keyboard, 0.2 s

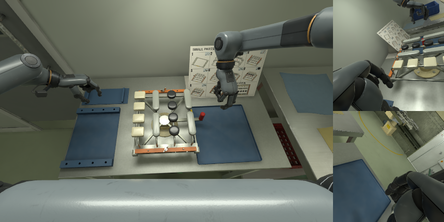R 235 522 366, -14 99 -3, 32 2 -95, 60, tips 16 9 123, 27 85 124, 6 85 125, -13 40 67. L -323 522 376, 23 97 -12, -76 11 -64, 24, tips 17 -18 124, 26 -74 125, 6 -44 75, -13 -40 66. Base. Head 0 60. Camera 754, 0 87 50, 100 0 0

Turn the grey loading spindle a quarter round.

esc
